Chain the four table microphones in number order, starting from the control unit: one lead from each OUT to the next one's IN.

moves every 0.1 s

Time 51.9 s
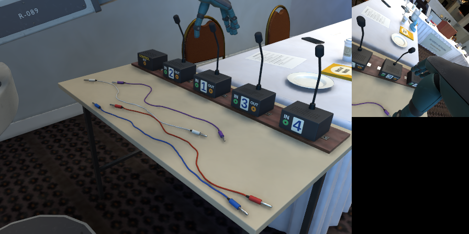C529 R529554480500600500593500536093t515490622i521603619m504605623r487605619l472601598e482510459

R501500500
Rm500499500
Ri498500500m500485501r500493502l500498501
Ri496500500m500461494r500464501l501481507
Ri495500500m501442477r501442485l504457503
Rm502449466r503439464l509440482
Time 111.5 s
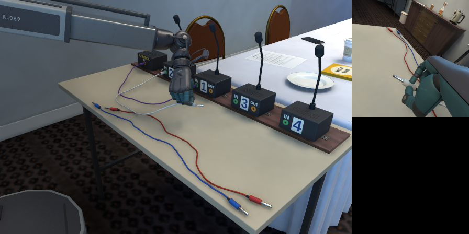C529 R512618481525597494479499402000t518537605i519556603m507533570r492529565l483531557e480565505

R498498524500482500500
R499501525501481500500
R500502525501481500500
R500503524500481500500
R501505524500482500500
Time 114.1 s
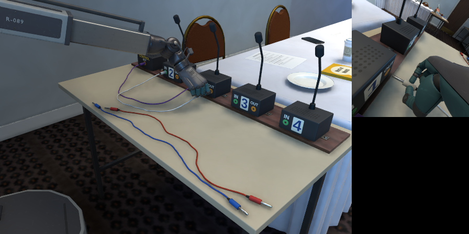C529 R524629522517597516568500427000t518537605i520557604m507533570r492529564l483531556e472574523

R504500503
R504500503
R504500503
R504499503
R504500502
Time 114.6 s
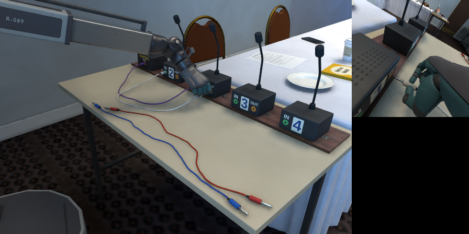C529 R526629523517597516568500427000t518537605i520557604m507533570r492529564l483531556e474574524

R503500502
R503500502
R503500502
R503500502
R503500503
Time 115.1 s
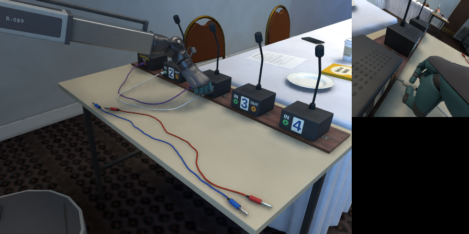C529 R527629524517597516568500427000t518537605i520557604m507533570r492529564l483531556e475574525

R504500503
R503500502500499500500
R502500501
Rt502519483i503484489
hold
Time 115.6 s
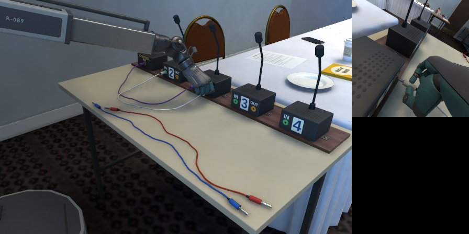C529 R528629525517597516569500427000t518537605i519557604m507533570r492529564l483531556e476574526

hold
R502500502t503520482i504483489
R505500504
R506500505
R507500506
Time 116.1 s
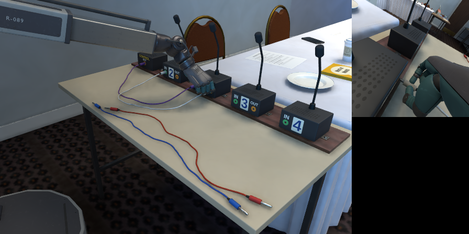C529 R529629527517597516569500427000t518537605i519557604m507533570r492529564l483531556e477574527

R507500506
R508499506
R509500508
R510500509t504519485i505481484
R511500510
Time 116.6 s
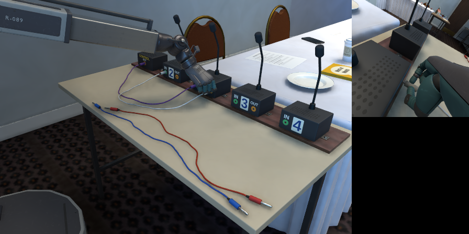C529 R531629528518597516568500427000t514538605i519557604m507533570r492529564l483531556e479574529

R511500510
R510500509
hold
hold
R502500502t505515489i503485489r500500499
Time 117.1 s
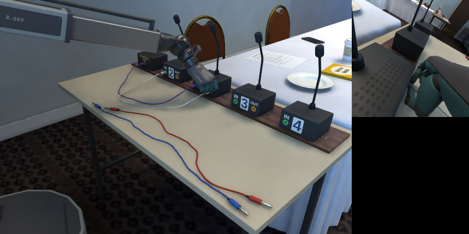C529 R533629529518597516568500427000t513538605i519557604m507533570r492529564l483531556e481574530

R500500501t502506497i501494497
R500500500t500499500i500501500r499500500l500500499
R499500500r499500500l500500499
Rt500499500i500501500r500500499l500500501
Rt500499500r501500500l500500501
R500501499t500497500i500502500
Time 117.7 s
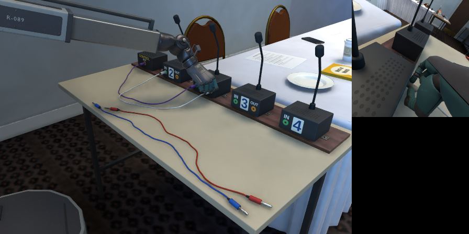C529 R532629530518597516569500427000t514536605i519559605m507533570r492529564l483531556e480574530

Rt501494501i499507501m500500504r500500503l500500502
R497500496t502491500i498511501m500501505r499499505l500500508
R495500494t503493500m500502509r499501509l500499508
R495500495i499503500m500502509l500501509
Rt502499499m500501506l500501504
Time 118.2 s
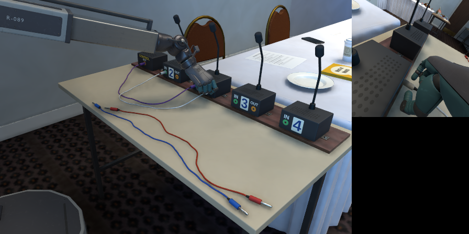C529 R531629528517597516569500427010t516527605i517570606m507534579r492529573l482530565e478574528

Rm500502504r500501503l500501503
Rm500501503r500501503l500501502
R501498499m500501503l500501502
R499490498m500501503r500501502l500501502
R497482498l500501503
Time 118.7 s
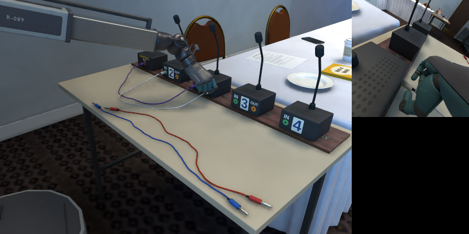C529 R530626527517597516569500427011t517527604i517569606m507536584r492531578l482532568e478572528

R491480502501501500500m499501502
R486483508
R481491513501501500500m500500502
R478498517500502499500
R477501519500502499500m500500501
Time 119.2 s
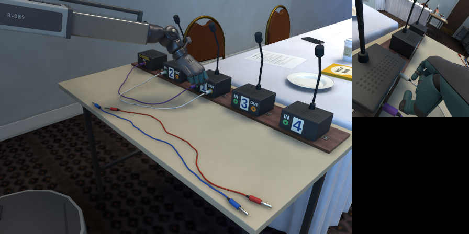C529 R521621533519597516567499426011t517527604i517569606m506536587r492531578l482532570e470566532

R477502519501502499500
R481506516501502500500
R485510512
R492514507
R497516503
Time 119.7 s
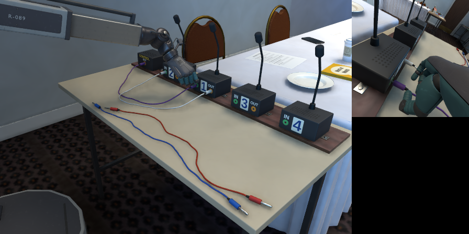C529 R513625540520597517565500424011t517527604i517569606m506536587r492531578l482532570e462570539

R500516500
R500514499
R501508499
hold
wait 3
Rt500502500i500498500
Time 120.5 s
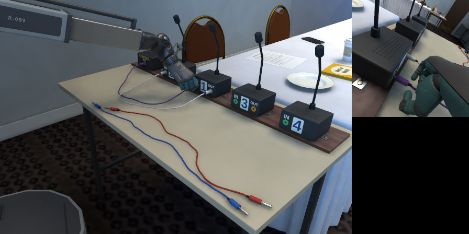C529 R513630540520597517565500424011t517527604i517569606m506536587r492531578l482532570e462575539

Rt500505500i501495499
Ri501495499
Ri501495499
Ri500495499
Rt500501500i500495499
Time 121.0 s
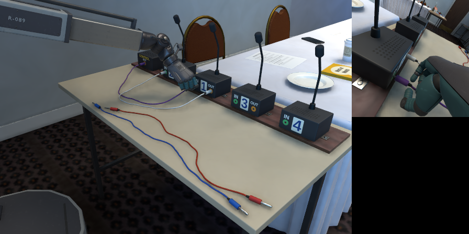C529 R513630540520597517565500424003t517532604i518563605m506536587r492531578l482532570e462575539

Rt500502500i500495499
Rt500503500i501495499
Rt500504500i501496499
Rt500504500i501496499
Rt500504500i500496499
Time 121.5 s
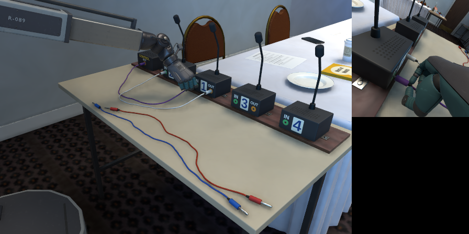C529 R513630540520597517565500424000t517536604i520556603m506536587r492531578l482532570e462575539

Rt500504500i499500500
R500500500i500501500
Rt501506495i501493495m500499498r500500498l501500499
Rt502513490i503485490m500498496r500499496l501499496
Rt503518486i505481485m500498496
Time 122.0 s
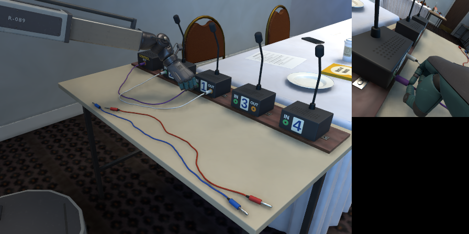C529 R513630540520597517565500424000t517539603i520554602m506535585r492531577l482532569e462575539

Rt503517488i504484487m500498496r500499496l501499496
Rt502515490i503487490m500498496r500499496l501499496
Ri503487490m500498496r500499496
Ri503486489m500499496r500499496l501500496
Rt502513491i503487491m501499496r500499496l501500497
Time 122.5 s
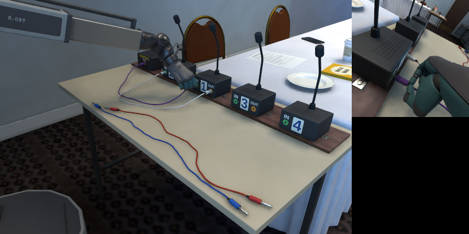C529 R513630540520597517565500424000t518540603i520553602m506533579r492529571l483531562e462575539

Rt501510493i502490493r500499496
Rt501507496i502492495m500500498r500500497l501500500
Rt501504498i501495497m500501500r500501499l500500502
R502500501t501503498i501496497m499502502r500501501l500501504
R504500503m500502504r499501503l500501505
R506500505
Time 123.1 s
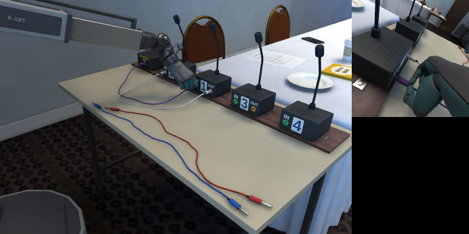C529 R514630540519597517565500424000t517539604i520554603m507534579r492530572l483531563e463575539

R507500506t501504498m500501503l500500503
R508500507
R509500508r500500501l500500502
R509500509
R511500510
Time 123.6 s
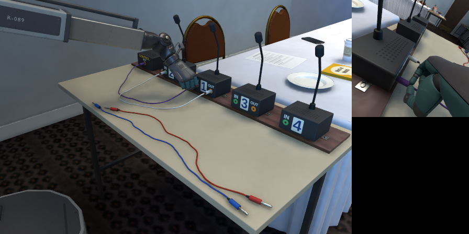C529 R515630541520597516565500424000t517539604i520554602m507535581r491530574l482531566e464575541

R513500511
R514500513
R502502501500500500500
hold
hold
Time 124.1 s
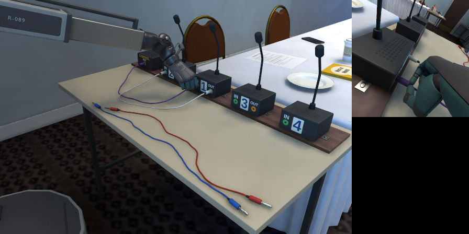C529 R515630541520597517564500423000t517539603i520554602m507535581r491530574l482531566e464575540

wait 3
R502501501
R501501501
R501501500
Ri501495498m500500501r500500499
R500501499t501500499i500499500m500500502r500501500l500501502
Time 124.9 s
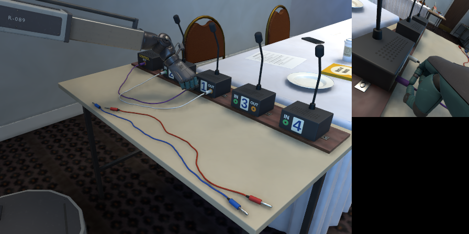C529 R515630541520597517564500423000t517539604i520554602m507535581r491530574l482531566e464575540

R499501499t500494500i499508502m500501504r500501502
Rt500490501i498514503m500502505r500501503l500500504
Rt499491501i497514503m500501503l500501504
Rt500493501m500501502r500500502
Rt500497500i499503500
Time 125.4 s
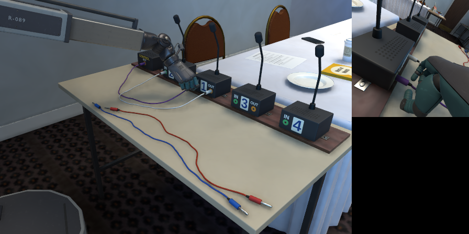C529 R514630541520597516564500423009t517528604i517568605m507536586r491532578l482532570e463575540

hold
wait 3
R501499499
R501499498
hold
R500500499
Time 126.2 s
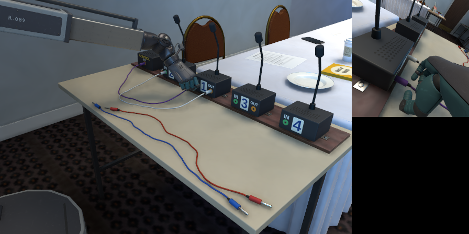C529 R514630540520597516564500423010t517527604i517569605m507536587r492531579l482532570e464575540

hold
hold
R496490496
R491480492500499500500
R485474487500493500500
R482474484500487500500
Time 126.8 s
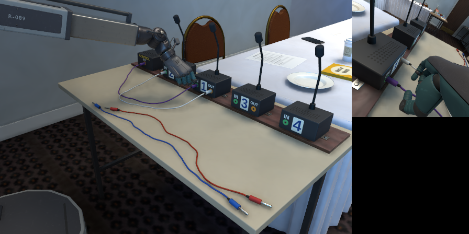C529 R510622537519597518569500428010t517527604i517569605m507536587r492531579l482532570e459569536

R481478484500482500500
R483483486500480500500
R484487487500480501500
R484489487500480501500
R483491487500480500500
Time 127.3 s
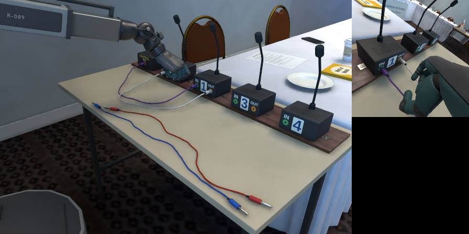C529 R500614530511597522590500457010t517527604i517569605m507536587r492531579l482532570e447560519

R482493486500480500500
R481494486501480500500
R481495486501480500500
R481496487500480500500
R481497487500480500500
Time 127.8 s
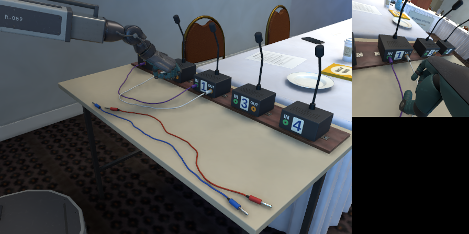C529 R489611524503597525600500491010t517527604i517569605m507536587r492531579l482532570e438557503

R481497487500479500500
R481498487500479501500
R481500487500480501500
R481501487500480500500
R480501487500479500500
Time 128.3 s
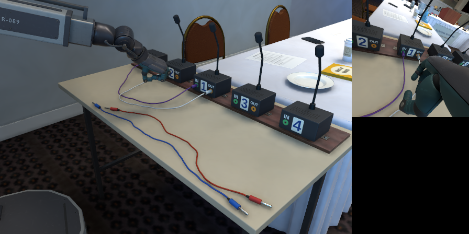C529 R479611517494597524596499527010t517527604i517569605m507536587r492531579l482532570e433556490

R480502487500479500500
R481503488500479501500
R481504488500479501500
R481504488500479501500
R480505488500480500500
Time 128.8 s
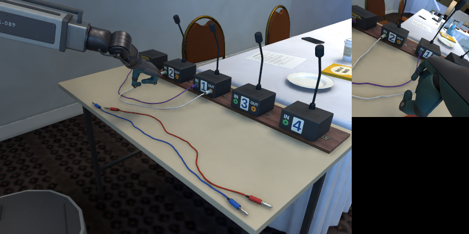C529 R468612510485597520580500560010t517527604i517569605m507536587r492531579l482532570e432557479

R480506489500480500500
R481507490500480501500
R481508490500479501500
R481510490500480501500
R478513490500481500500
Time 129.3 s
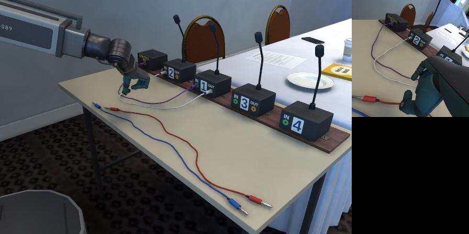C529 R457616505479597514554499584010t517527604i517569605m507536587r492531579l482532570e432560472

R476517490499482500500
R478519493499488501500
R483519496
R490513498
R497505499500500500500
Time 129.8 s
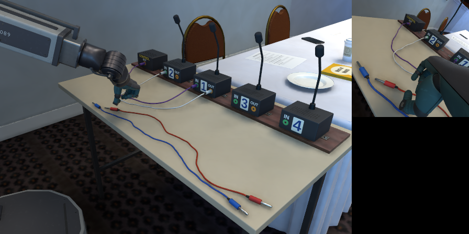C529 R447624502477597510541500591010t517527604i517569605m507536587r492531579l482532570e428567469

hold
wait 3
R501500501
hold
hold
hold
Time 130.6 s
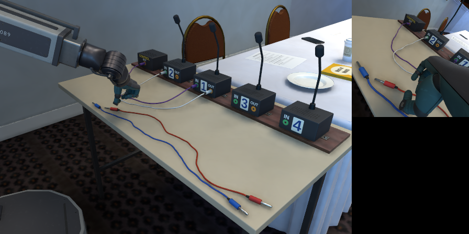C529 R448624502477597510541500591010t517527604i517569605m507536587r492531579l482532570e428567469

R492507506500497500500
R483515511500494500500
R481522513500492500500
R484526511500491501500t500502500i500498500
R490525507500494501500t500505500i500495500
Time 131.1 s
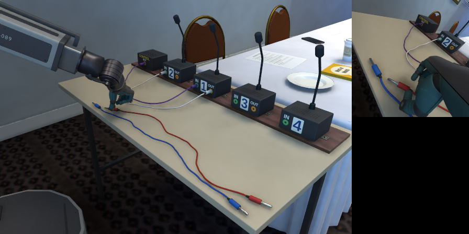C529 R440634507476597507530500595009t517528604i518568605m507536587r492531579l482532570e425573474

R495520503
R499512500i501495499
Rt500502500i501495499
Ri501495499
Rt500502500i501495499
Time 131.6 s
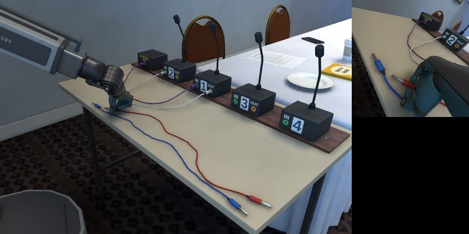C529 R439638508476597507530500596001t518532604i519560604m507536587r492531579l482532570e425578474

Rt500503500i501495499
Rt500504500i501495499
Rt500503498i500497498r500500499
Rt501511494i502490494m500499497r500499496l501499498
Rt502518489i503484488m500498496l501499496
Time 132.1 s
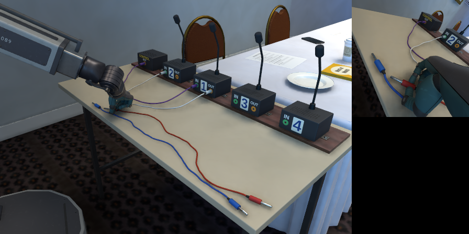C529 R439638508476597507530500596000t518535604i523556603m507536585r492531577l482532569e425578474

R501496501t502520488i502482487m500498496r500499496l502499496
R504485502t502520487m500498496r500499496l502499496
R508475504500502500500m500498496r500499496l502500496
R514468507500509500500t503520486i503483487m500499496r500499496l501499496
R518469510500515500500m500499496r500499496l501499496
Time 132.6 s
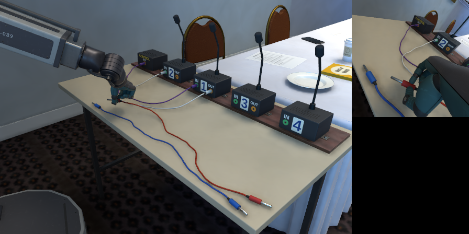C529 R443627510476597509537501593000t517536605i520556604m507533579r492530572l484531562e426570475

R519476512500518500500m500499496r500499496l500499496
R519482514500520499500m500499496r500499496
R521486516500520499500m500499496r500499496
R520489517501520500500m500499496r500499496l500501499
R520492518501520500500
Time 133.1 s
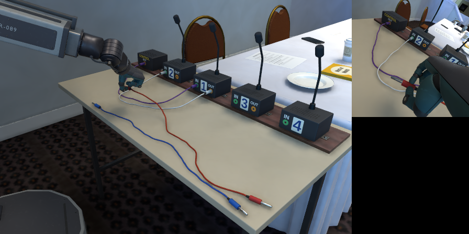C529 R453618518481597517567501574000t517536605i520556604m507532573r492528567l483530558e425562482

R519493519500520499500m500500497r500500497l500501499
R517496518500520499500
R514497518500520499500
R512499518500520500500
R510500517500520500500m500501499r500501498
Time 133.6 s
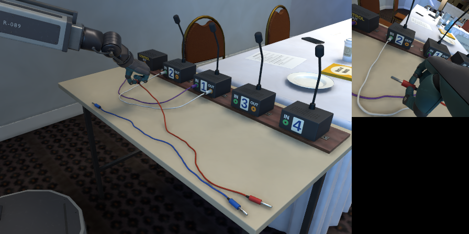C529 R461617528488597522589501546000t517536605i520556604m507532571r492528565l483531557e422560493

R507501516500520499500
R506501515499520499500
R505502514500520500500
R506503514500520500500
R506504514500520500500
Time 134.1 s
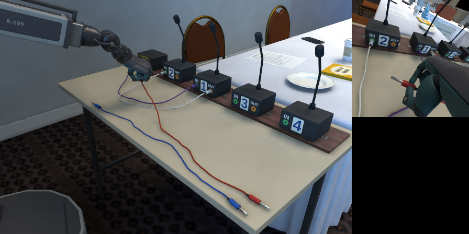C529 R464618536497597524599500512000t517536605i520556604m507533570r492529564l483531557e418561505

R508504513500520500500
R509504513500521500500
R510505513500521500500
R511505513499520500500
R512505514499520500500
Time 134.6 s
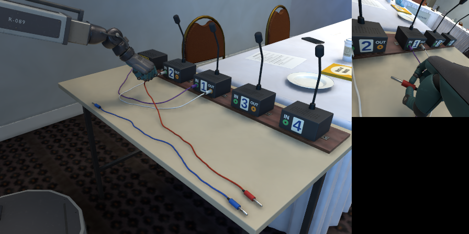C529 R469620543505597523597500476000t517536605i520556604m507533570r492529564l483531557e419563520

R513506514500520500500
R513506514500520500500
R514506515500520500500
R514506515500520500500
R515507515500520500500
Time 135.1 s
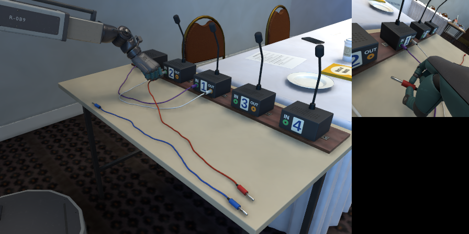C529 R476623550513597519582500443000t517536605i520556604m507533570r492529564l483531557e426567537

R516508516500520500500
R519510518500519500500
R521511519499515501500
R521511518500508501500
R517508514500503500500
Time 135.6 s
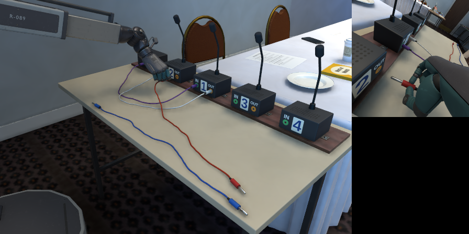C529 R486629560517597515565500424000t517536605i520556604m507533570r492529564l483531557e438572555

R509504507
hold
hold
hold
hold
hold
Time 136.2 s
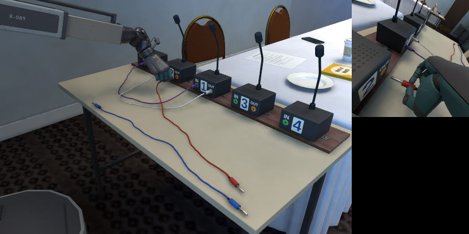C529 R487629561518597515565500424000t517536605i520556604m507533570r492529564l483531557e440573557

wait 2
R501500499501500500500
R502500500502501498500
R504500502503501497500
R505500503503501496500
R505500503503501497500
